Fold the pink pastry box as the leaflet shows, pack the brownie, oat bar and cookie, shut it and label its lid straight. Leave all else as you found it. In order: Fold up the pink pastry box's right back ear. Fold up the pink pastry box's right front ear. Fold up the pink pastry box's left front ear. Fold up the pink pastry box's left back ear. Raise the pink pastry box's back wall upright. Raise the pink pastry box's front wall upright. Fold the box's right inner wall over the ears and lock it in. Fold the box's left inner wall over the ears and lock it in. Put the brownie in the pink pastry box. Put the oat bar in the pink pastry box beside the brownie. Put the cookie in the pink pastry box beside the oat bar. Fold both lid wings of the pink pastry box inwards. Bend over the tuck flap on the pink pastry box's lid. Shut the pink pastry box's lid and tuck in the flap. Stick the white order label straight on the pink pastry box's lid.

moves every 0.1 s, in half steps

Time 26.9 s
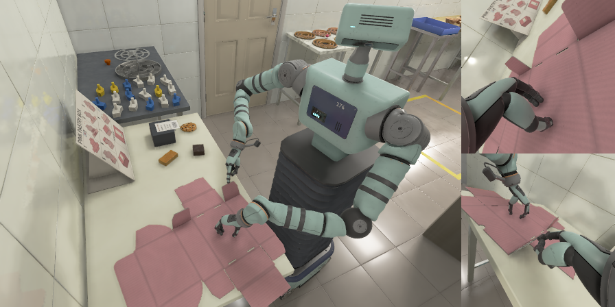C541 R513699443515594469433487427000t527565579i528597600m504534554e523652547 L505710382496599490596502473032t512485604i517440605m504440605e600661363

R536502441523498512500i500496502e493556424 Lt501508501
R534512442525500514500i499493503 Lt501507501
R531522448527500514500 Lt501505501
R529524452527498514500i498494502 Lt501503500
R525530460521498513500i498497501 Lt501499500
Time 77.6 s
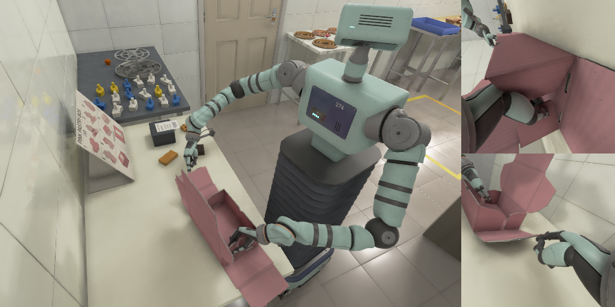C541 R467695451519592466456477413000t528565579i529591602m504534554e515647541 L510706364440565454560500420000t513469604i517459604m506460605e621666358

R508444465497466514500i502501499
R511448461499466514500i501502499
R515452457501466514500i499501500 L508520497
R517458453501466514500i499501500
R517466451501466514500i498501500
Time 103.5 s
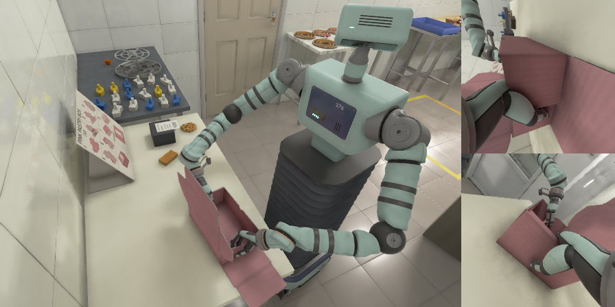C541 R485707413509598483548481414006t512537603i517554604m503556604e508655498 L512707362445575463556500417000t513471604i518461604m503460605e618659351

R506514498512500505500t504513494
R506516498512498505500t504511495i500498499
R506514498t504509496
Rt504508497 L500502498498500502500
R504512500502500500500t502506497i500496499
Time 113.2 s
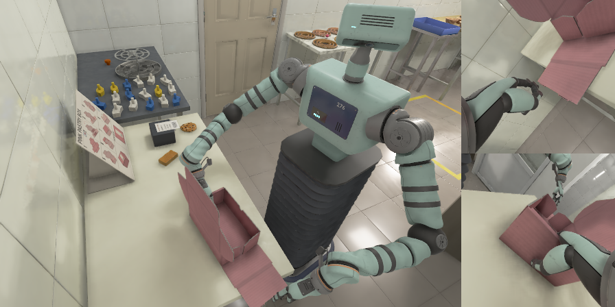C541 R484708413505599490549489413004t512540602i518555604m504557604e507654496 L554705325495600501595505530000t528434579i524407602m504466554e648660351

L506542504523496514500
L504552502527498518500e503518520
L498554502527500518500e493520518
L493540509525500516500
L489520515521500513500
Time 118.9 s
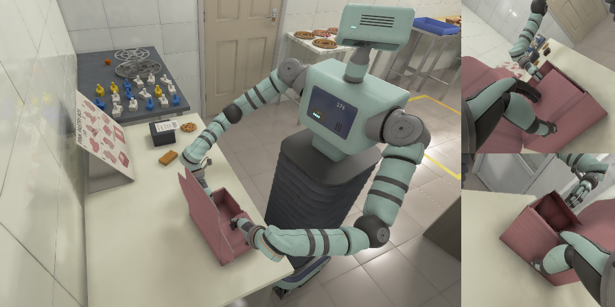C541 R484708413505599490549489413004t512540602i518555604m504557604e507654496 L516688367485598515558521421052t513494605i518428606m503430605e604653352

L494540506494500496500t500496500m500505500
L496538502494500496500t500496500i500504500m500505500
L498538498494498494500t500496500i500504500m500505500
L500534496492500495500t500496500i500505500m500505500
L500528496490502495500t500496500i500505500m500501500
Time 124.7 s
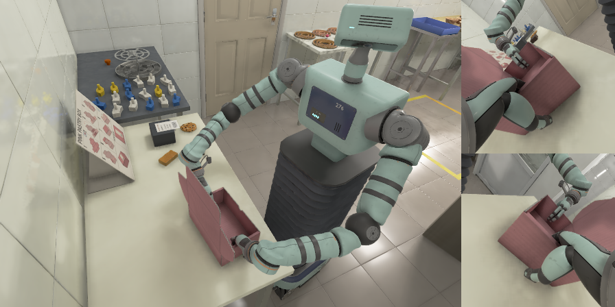C541 R484706414505599491549490413034t512519604i518565605m503565605e506653497 L517706362494599508559510420031t513482604i518438605m504438605e601655356

R500500502t500498500i500496500 L504498502
Lt500501500
L504496502
hold
hold
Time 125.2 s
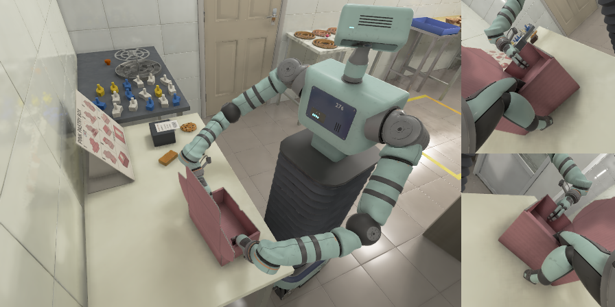C541 R484706414505599491549490413032t512517604i518561605m504562605e506653497 L518706362494599508559510420032t513483604i518438605m504438605e602656355

R502498500
R504474498498500502500t500493500i500507500m500506500 L502474504500500502500
R506430496492498503500t500488500i500512500m500511500 L500430506502500506500
R506406498490498503500t500483500i500516500m500516500 L500404506501502510500
R506410506492502501500t500483500i500514500m500516500 L500400502497506510500
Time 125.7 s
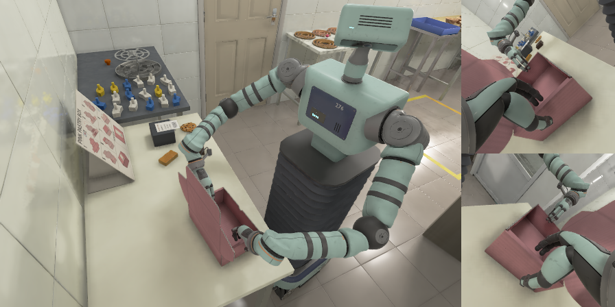C541 R485692413503599486549486414060t512503605i518576605m504576605e504649501 L517691363489599508557513419032t513483604i518438605m504438605e605653352

R503438520494512500500i500511500 L498414498491512511500
R495474540498524498500 L496434494483520511500
R490498553502534496500 L495448492479526509500
R490506559504538496500 L495452490477526510500
R492506559502538498500 L495450488475526512500
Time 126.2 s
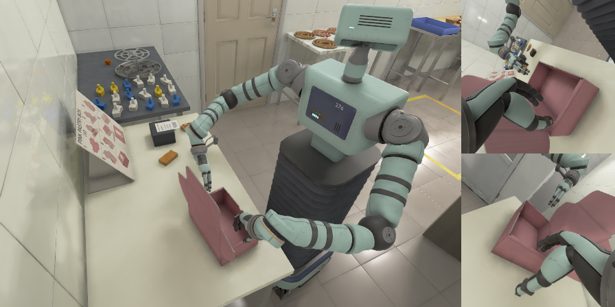C541 R482687425501599486524486404077t512495604i518584605m504584605e504648517 L515674360479597493539502408032t513483604i518438605m504438605e603645346

R492504559502538498500 L497450486475526512500
R492506559504538498500 L499452484475526510500
R490506557504536498500 L497452484475526510500
R490504557502536498500 L497452484475526510500
R492506557502538498500 L497454482475526510500
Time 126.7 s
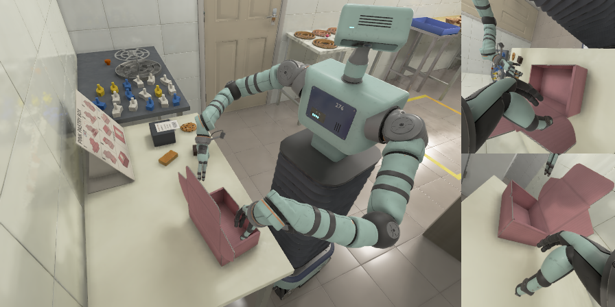C541 R479689441498599488487488402077t512495604i518584605m504584605e509646535 L513661355465591477515481403032t513483604i518438605m504438605e599636343

R492506557504538496500 L499464486483518509500
R490506557504536496500 L502482496492508505500
R490504557504538498500 L502494500
R492504557504538498500
R492506557504538498500 L502498500
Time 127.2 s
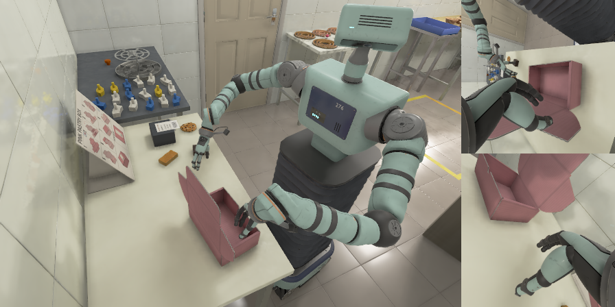C541 R476691457498600492453492412077t512495604i518584605m504584605e516643547 L513658354461588474509476403032t513483604i518438605m504438605e599633342

R490506557504538498500e532506530
R490506559502538498500
R492506557502536498500
R492506557504536500500
R492504557504538498500
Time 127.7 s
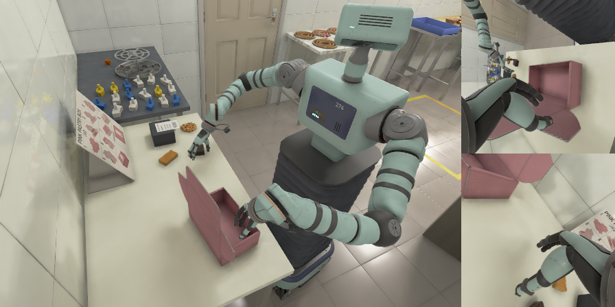C541 R473694473498600495424495435077t512495604i518584605m504584605e525644555 L513658354461588474510476403032t513483604i518438605m504438605e598633342

R490504557504538498500
R490506557506538498500
R492506557504538498500
R492504557504538498500
R490504557504538498500
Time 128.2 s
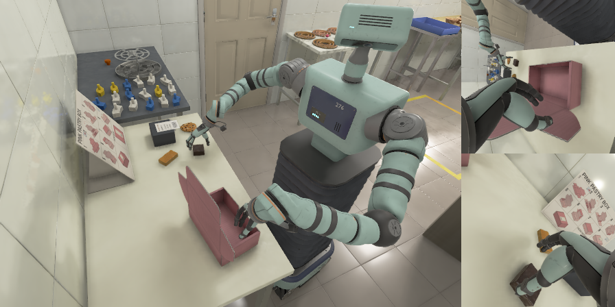C541 R470696489500600498406499466077t512495604i518584605m504584605e532645560 L513658354461588474510476403032t513483604i518438605m504438605e598633342

R490506557504538498500
R493504543504528500500
R499500520502512500500
hold
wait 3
R502496498 L504496500
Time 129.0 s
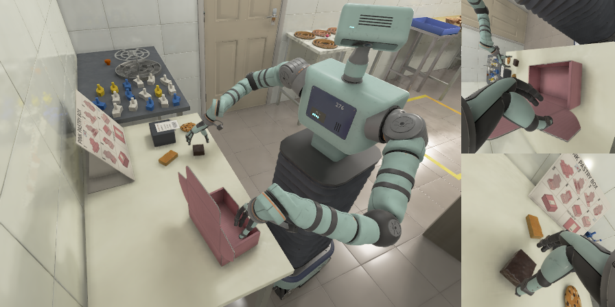C541 R468697497500600500402500482077t512495604i518584605m504584605e535646561 L513658354461588474510476403032t513483604i518438605m504438605e598633342

R502494498
hold
R504496500
hold
hold
R502526500
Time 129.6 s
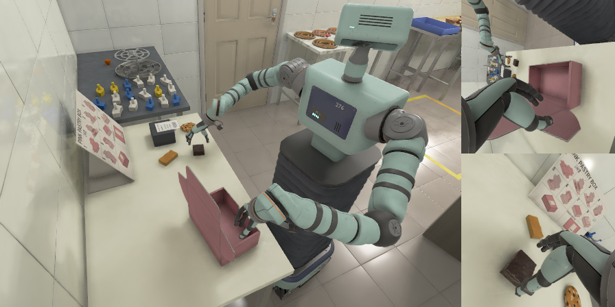C541 R468697497500600500402500482077t512495604i518584605m504584605e535646561 L513658354461588474510476403032t513483604i518438605m504438605e599633342

R502552500
R502554500
R504542500
R504522500
R502506500
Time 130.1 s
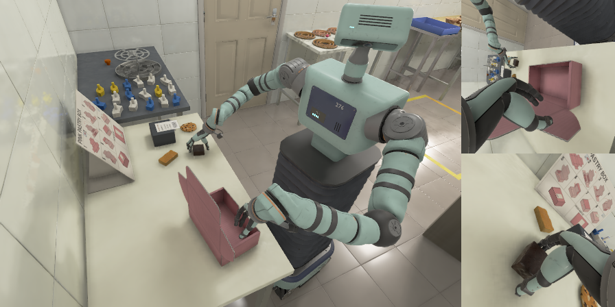C541 R468709496501600500402501482077t512495604i518584605m504584605e538652558 L513658354461588474510476403032t513483604i518438605m504438605e599633342

hold
hold
Rt500503500i500497500m500497500
Rt500506500i500495500m500494500
Ri500495500
Rt500505500i500495500m500495500
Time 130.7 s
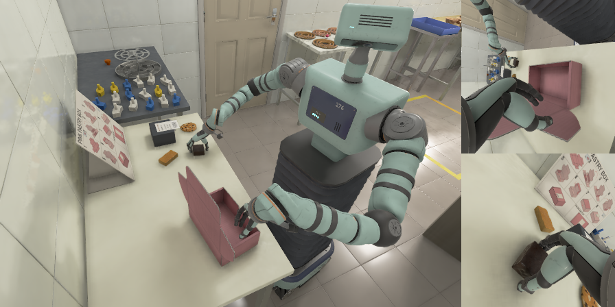C541 R468709496500600500402500482066t512500604i518578605m504578605e538652558 L513658354461588474510476403032t513483604i518438605m504438605e599633342

Rt500505500i500495500m500495500
Rt500505500i500495500m500495500
Rt500505500i500495500m500495500
Rt500505500i500495500m500495500
Rt501500500i500495500m500495500
Rt500504500i500498500m500499500
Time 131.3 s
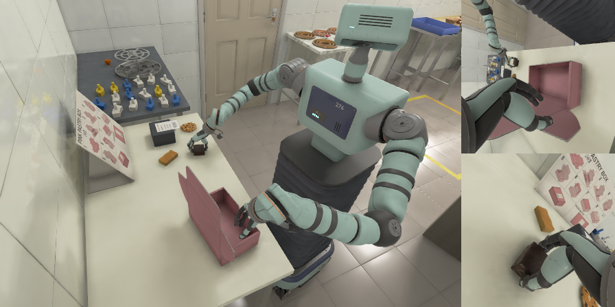C541 R468709496500600500402500482054t513505604i518571605m504571605e538652558 L513658354461588474510476403032t513483604i518438605m504438605e599633342

Rt500506500
Rt500508500i500498500
Rm500499500
Ri499496500m500498500
hold
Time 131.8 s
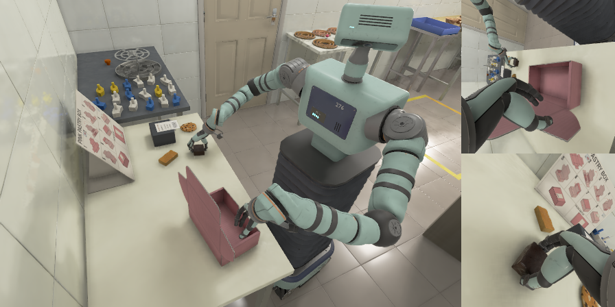C541 R468709496500600500402500482051t513507604i518571605m504571605e538652558 L513658354461588474510476403032t513483604i518438605m504438605e599633342

hold
R502492502500502502500
R500486502
R502480502i500496500m500497500
R502476500
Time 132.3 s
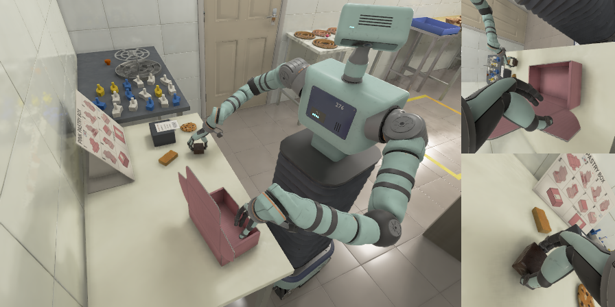C541 R468707497500600500401500483050t513508604i517570605m504570605e538651559 L513658354461588474510476403032t513483604i518438605m504438605e599633342

R502464500
R502454498
R505454490
R508458473500498500500
R512468443502492500500t499506500
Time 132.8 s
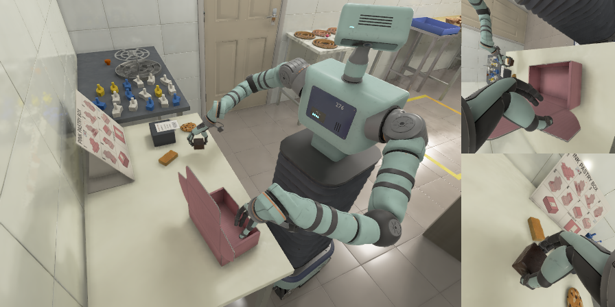C541 R469696490500600500402500480048t512509604i517569605m504570605e533649557 L513658354461588474510476403032t513483604i518438605m504438605e599633342

R516476417500490500500
R520480404500488500500
R524482402500488500500
R523482400500488500500
R521482400498488500500
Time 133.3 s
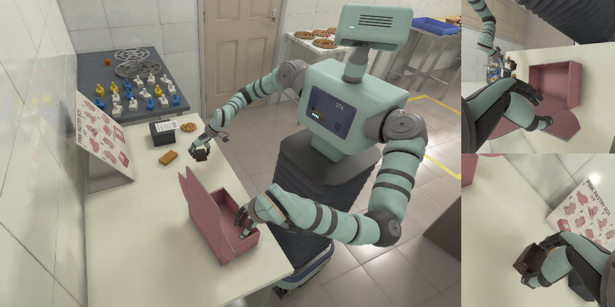C541 R474692466500600501404500471047t512510605i517569605m504570605e525657543 L513658354461588474510476403032t513483604i518438605m504438605e599633342

R522482402498488500500 L504496500
R522482402500486500500
R522482402500486500500
R522482402498488500500t501504500i501496500m500497500
R522482402498488500500e476506413
